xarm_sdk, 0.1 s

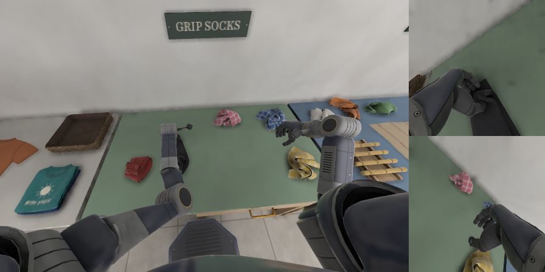R 439 -413 983, 0 0 -100, 100 9 0, 33, tips 15 23 124, 21 71 125, 4 71 125, -12 71 122, -28 74 109. L 630 112 817, 0 0 -100, -97 -22 0, 38, tips 15 -20 124, 21 -73 125, 4 -74 125, -13 -74 122, -28 -76 109. Base. Camera 107 -11 1492, 61 -7 -79, -12 -99 0
right.set_servo_cartesian([438.6, -412.7, 983.3, 179.8, -0.2, 95.1])
right.set_gripper_position(295)
right.move_thumb(15.1, 22.6, 124.2)
right.move_index(20.6, 70.9, 125.5)
right.move_middle(3.8, 70.8, 125.1)
right.move_ring(-12.5, 71.2, 121.8)
right.move_little(-27.7, 73.7, 109.3)
left.set_servo_cartesian([630.3, 112.2, 816.9, -180.0, 0.1, -77.0])
left.set_gripper_position(336)
left.move_thumb(15.1, -20.3, 124.5)
left.move_index(21.2, -72.8, 125.2)
left.move_middle(3.9, -73.6, 125.3)
left.move_ring(-12.6, -73.9, 121.6)
left.move_little(-27.7, -75.9, 109.2)
base.move(0.0, 0.0, 0.0)

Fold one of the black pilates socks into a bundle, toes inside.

right.set_servo_cartesian([439.3, -412.6, 983.0, 179.9, -0.1, 95.1])
right.set_gripper_position(293)
right.move_thumb(14.6, 22.1, 123.8)
right.move_index(20.5, 71.5, 124.6)
right.move_middle(3.8, 70.7, 125.0)
right.move_ring(-12.7, 71.8, 122.0)
right.move_little(-27.5, 73.0, 109.4)
left.set_servo_cartesian([628.9, 112.4, 813.4, -180.1, 0.1, -77.0])
left.set_gripper_position(321)
left.move_thumb(15.1, -22.7, 124.5)
left.move_index(21.2, -70.8, 125.2)
left.move_middle(3.9, -71.6, 125.3)
left.move_ring(-12.6, -71.9, 121.6)
left.move_little(-27.7, -74.0, 109.1)
base.move(0.0, -0.1, 0.0)
